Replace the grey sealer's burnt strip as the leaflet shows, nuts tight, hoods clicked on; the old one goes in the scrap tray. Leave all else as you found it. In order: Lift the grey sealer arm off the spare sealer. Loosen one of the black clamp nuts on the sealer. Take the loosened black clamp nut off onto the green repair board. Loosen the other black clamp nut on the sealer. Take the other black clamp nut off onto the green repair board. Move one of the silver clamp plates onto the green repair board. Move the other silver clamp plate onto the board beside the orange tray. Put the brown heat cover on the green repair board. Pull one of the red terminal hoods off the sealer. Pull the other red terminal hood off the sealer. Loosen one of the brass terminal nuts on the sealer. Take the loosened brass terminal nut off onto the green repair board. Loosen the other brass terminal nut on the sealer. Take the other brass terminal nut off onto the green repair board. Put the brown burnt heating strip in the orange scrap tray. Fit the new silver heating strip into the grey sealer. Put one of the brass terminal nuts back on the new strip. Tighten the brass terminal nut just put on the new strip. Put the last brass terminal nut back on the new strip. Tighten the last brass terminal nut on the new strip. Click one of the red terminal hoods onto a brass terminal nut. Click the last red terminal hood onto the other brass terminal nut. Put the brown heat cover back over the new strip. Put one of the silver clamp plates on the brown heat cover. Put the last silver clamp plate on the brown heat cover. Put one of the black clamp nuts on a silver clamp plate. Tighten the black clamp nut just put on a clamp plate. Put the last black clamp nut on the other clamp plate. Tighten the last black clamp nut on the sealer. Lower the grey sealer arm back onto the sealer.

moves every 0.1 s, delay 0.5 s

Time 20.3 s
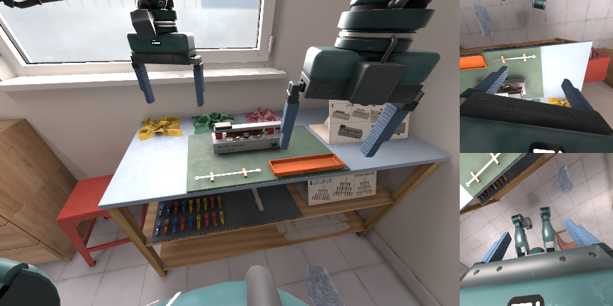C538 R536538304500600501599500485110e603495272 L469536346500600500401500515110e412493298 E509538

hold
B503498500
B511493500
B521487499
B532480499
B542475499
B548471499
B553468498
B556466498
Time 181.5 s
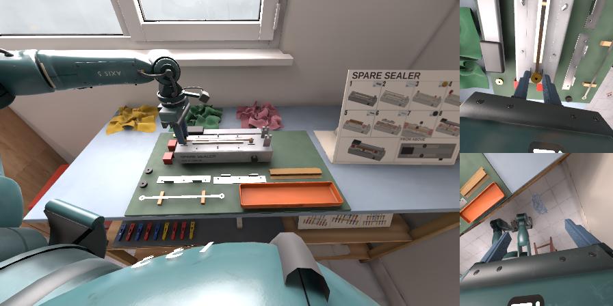C545 R605536280500600501595500469110e630515218 L463589358501600500479500402027e400524316 E518545

L499500500500553500500e500500500
L500500500500533501500
L501500500500513500500
hold
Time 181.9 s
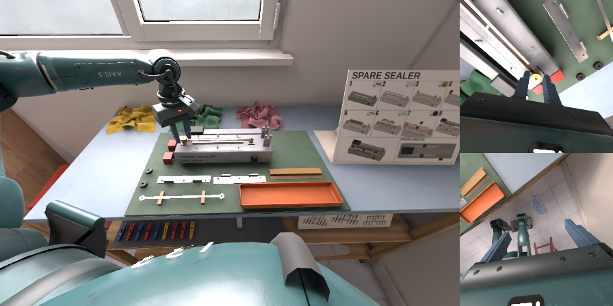C545 R605536280500600501595500469110e630515218 L463589358500600500409500458027e400526316 E518545

L500500500500500500473
hold
hold
hold
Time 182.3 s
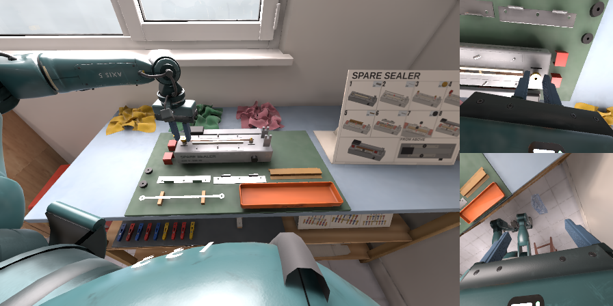C545 R605536280500600501595500469110e630515218 L463589358500600500401500516027e400526316 E518545

L500500500500496500500
L500500500500477500500
L500500500500456500500
L500500500500446500500e500496499
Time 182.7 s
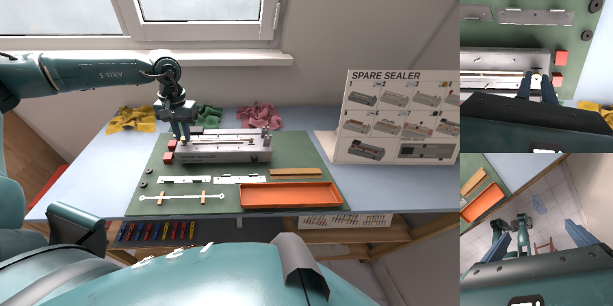C545 R605536280500600501595500469110e630515218 L463589358500600500402500518020e400526317 E518545

L500500500500444499500
L500500500500443499500
L500500500500443499500
L500500500500443500500e500496499
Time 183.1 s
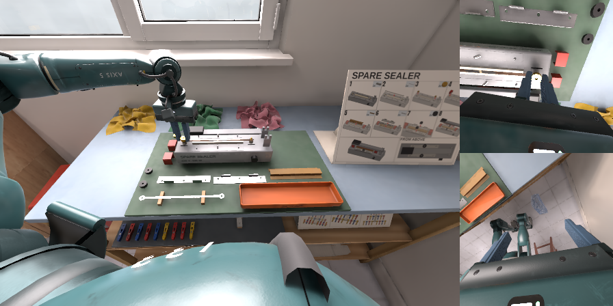C545 R605536280500600501595500469110e630515218 L463589358500600500400500505019e400526317 E518545

L500500500500443500500
L500500500500443499500
L500500500500443499500
L500500500500443499500e502494500
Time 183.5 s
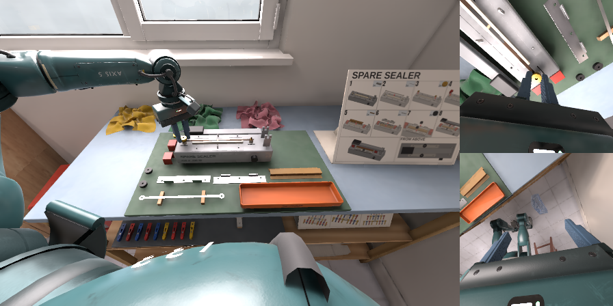C545 R605536280500600501595500469110e630515218 L463588358501600500427500431019e400525316 E518545

L500500500499443500500
L500500500499442500500
L500500500500443500500
L500500500500444499500
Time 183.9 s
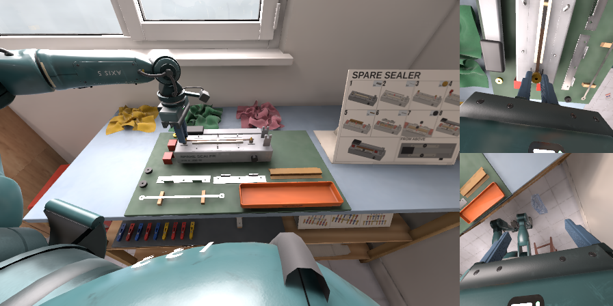C545 R605536280500600501595500469110e630515218 L463588358501600500502500400019e400524316 E518545

L500500500500444499500e500496499
L500500500500447500500
L500499500499452500500
L500499500499454499500
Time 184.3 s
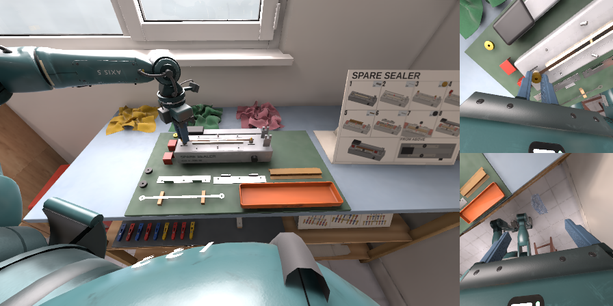C545 R605536280500600501595500469110e630515218 L463589358501600500576500435019e400522316 E518545

L500499500500455499500e501495499
L500498500500454500500
L500498500500454500500
L500499500500455500500
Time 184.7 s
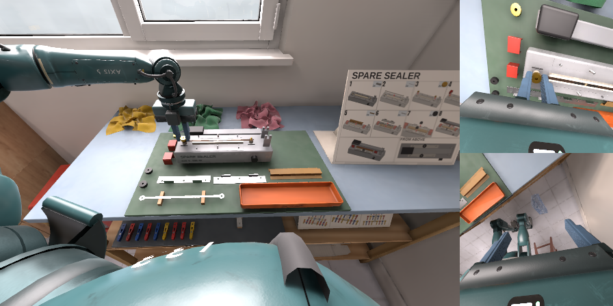C545 R605536280500600501595500469110e630515218 L463589358500600501600500509019e401521316 E518545

L500500500500455500500
L500499500499454500500e502495500
L500499500499457499500
L500500500500474500500
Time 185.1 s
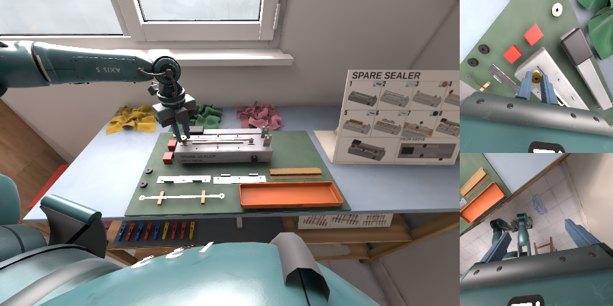C545 R605536280500600501595500469110e630515218 L463588358500600501572499570019e401520316 E518545

L500500500500490500500
L500500500
hold
hold
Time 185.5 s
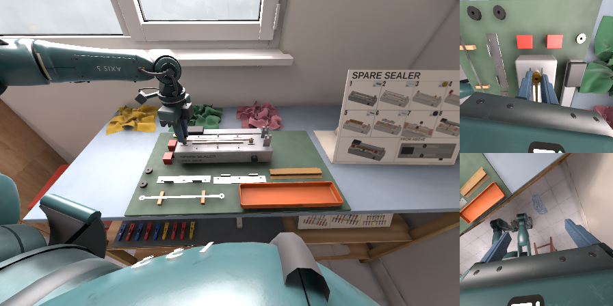C545 R605536280500600501595500469110e630515218 L463588358499600500513500599019e402519316 E518545

L500498500
L499495499500502500500
L496492499500509500500
L491492498500519500500
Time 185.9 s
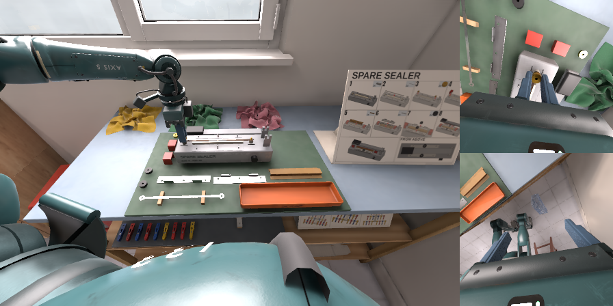C545 R605536280500600501595500469110e630515218 L463588358500600500489500599019e402518316 E518545

L484495496500534500500
L478498495500546500500e482506486
L474500494500553501500e480508484
L474501494501556501500e480509483
L475504494501557500500
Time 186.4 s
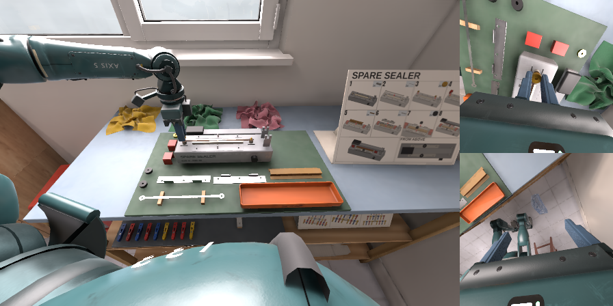C545 R605536280500600501595500469110e630515218 L462586358500600500495500600019e401518315 E518545

L477508495500557500500
L480514496500557501500
L482519496500557501500
L482521496500558501500e490510489
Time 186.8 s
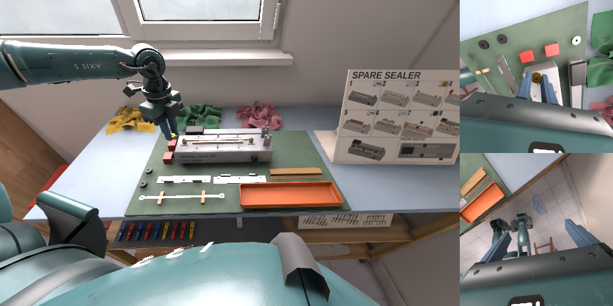C545 R605536280500600501595500469110e630515218 L453584356500600500553500585019e394521310 E518545

L483521496500556500500
L485522496501551500500
L487525497501544500500
L491525498500530500500
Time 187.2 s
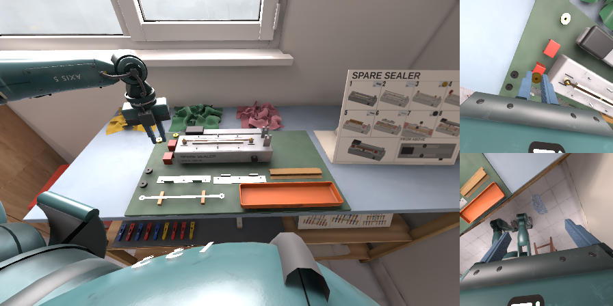C545 R605536280500600501595500469110e630515218 L444588354500600501598500518019e387526304 E518545

L495523499500517500500
L498515499500507500500
L499508500
hold
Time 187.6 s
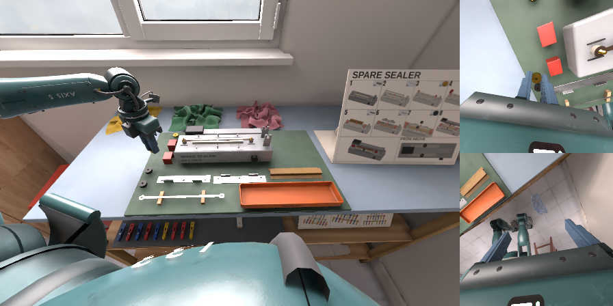C545 R605536280500600501595500469110e630515218 L436597352500600501581500442019e383531299 E518545

hold
hold
L500501500500500500510
hold
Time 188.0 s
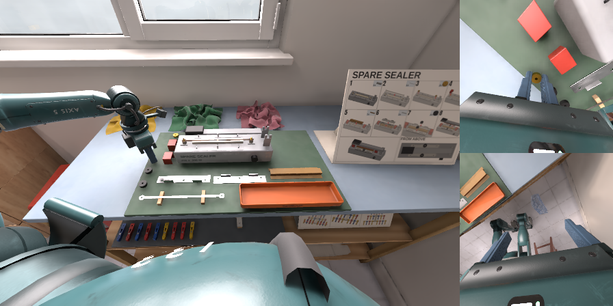C545 R605536280500600501595500469110e630515218 L434606351501600500560500420019e382534298 E518545

hold
hold
L501497500
L501492500
L505482501500503498500
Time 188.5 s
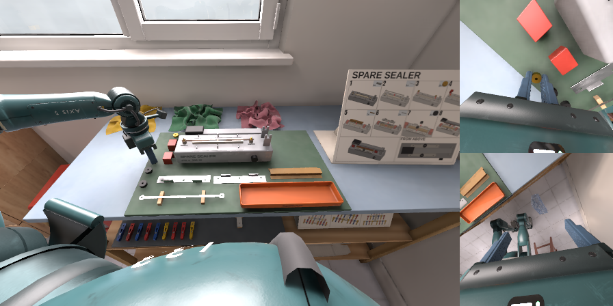C545 R605536280500600501595500469110e630515218 L434606352501600500560500420021e382534299 E518545

L511471503501508494500
L520463504502514490487
L530458506503520486500
L540463508504524484500
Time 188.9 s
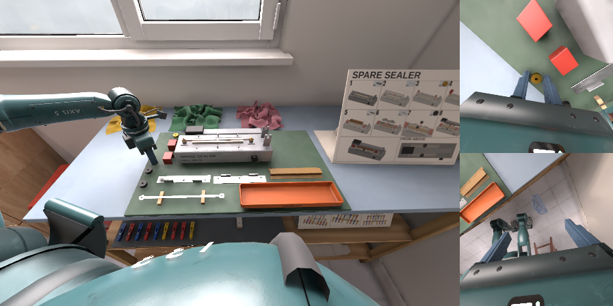C545 R605536280500600501595500469110e630515218 L434606351501600500560500420029e382534298 E518545

L548474510506525482500
L549486510507523483500
L543496509507519486500
L532502506505514490500
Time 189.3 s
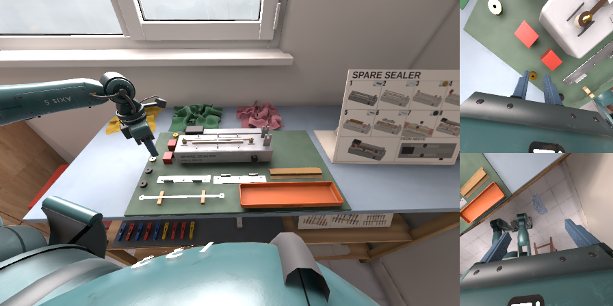C545 R605536280500600501595500469110e630515218 L439595353509600501550497414028e382533297 E518545

L518504504503507494500
L507503502502502497500
hold
hold
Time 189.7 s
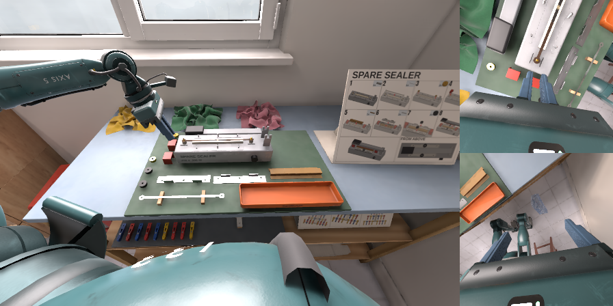C545 R605536280500600501595500469110e630515218 L457583356533594502516496401016e385530302 E518545

hold
hold
hold
hold
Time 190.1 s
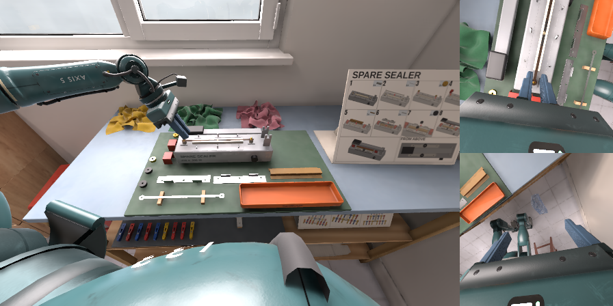C545 R605536280500600501595500469110e630515218 L466584358543590501503500400016e388530306 E518545

hold
L502504500499500500500
L503507500
L504511500
L504512500
L503510500
L502505500
L501502500
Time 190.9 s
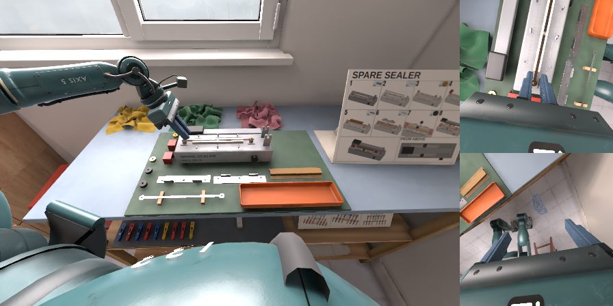C545 R605536280500600501595500469110e630515218 L467585358543590501503500400016e388530306 E518545

hold
hold
L500500500500500500484
hold
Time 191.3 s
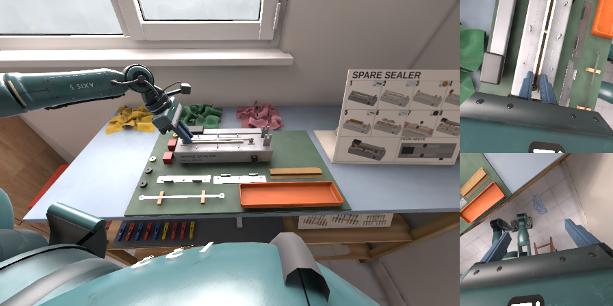C545 R605536280500600501595500469110e630515218 L468590358543590501503500400016e389531307 E518545

hold
hold
hold
hold
hold
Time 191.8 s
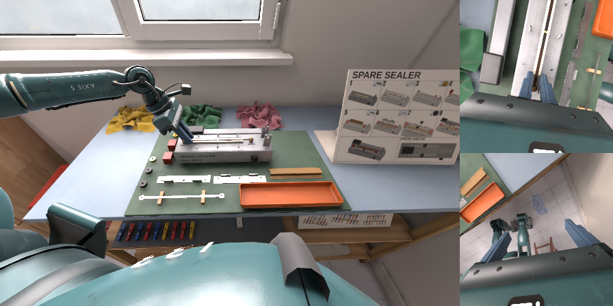C545 R605536280500600501595500469110e630515218 L468590358543590501503500400011e389531307 E518545

hold
L500498500
L500496500
L500493500e500494499
L500490500
L503487498
L507484494
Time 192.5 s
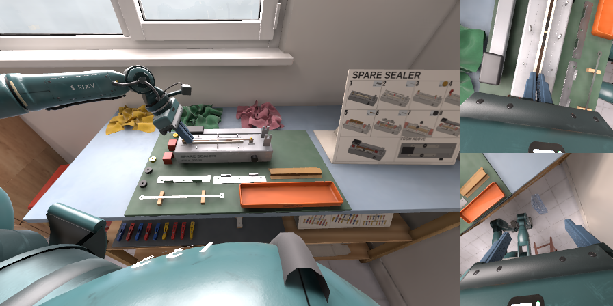C545 R605536280500600501595500469110e630515218 L468590358543590501503500400005e389531307 E518545

L517479486
L526474479
L536475472500501500500
L541481467
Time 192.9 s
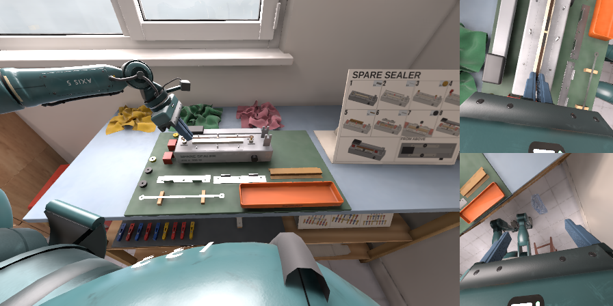C545 R605536280500600501595500469110e630515218 L468586358543590501503500400005e389529307 E518545

L545490464e519485515
L546496463e524482517
L548500462e529481519
L546504462e534483519
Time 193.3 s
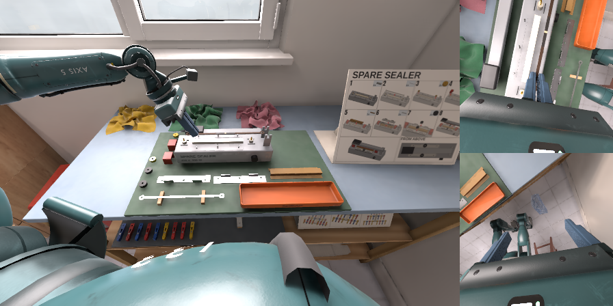C545 R605536280500600501595500469110e630515218 L477577351543590501503500400005e390527308 E518545

L543513465e537487520
L539524469e539492520
L534535473
L528543478
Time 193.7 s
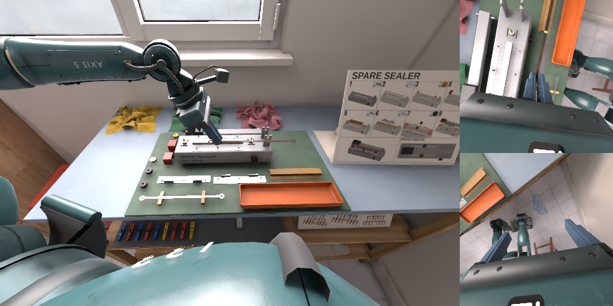C545 R605536280500600501595500469110e630515218 L496574336542591501502500400005e398521314 E518545

L519546485
L511545491
L505537497e515517508
L501529499
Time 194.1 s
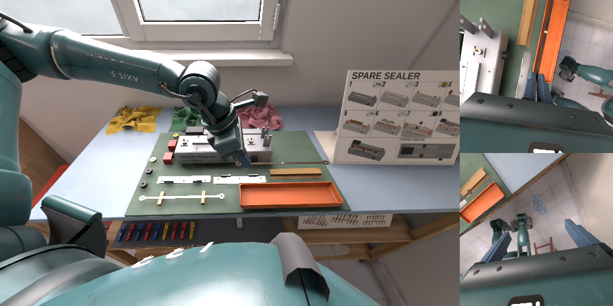C545 R605536280500600501595500469110e630515218 L514581321542591501502500400005e414514322 E518545

L500517500
L499509501
L500503501
hold
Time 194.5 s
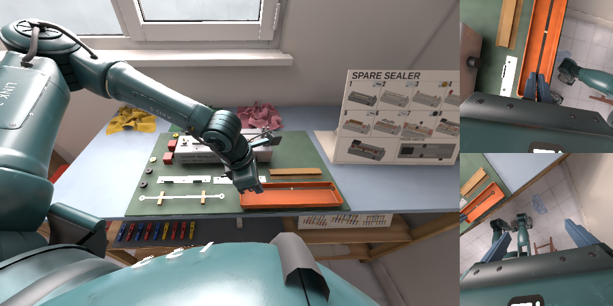C545 R605536280500600501595500469110e630515218 L521599315543590500502499400005e428520329 E518545

hold
L500501500500500500511
hold
hold
